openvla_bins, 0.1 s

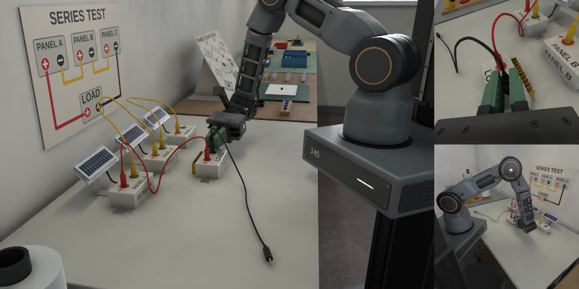R -9 -10 1019, -46 57 -69, -88 -16 45, 11. Base. Camera 427, -1 -93 -36

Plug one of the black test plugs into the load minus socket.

128 130 128 128 128 128 0 128 128 128
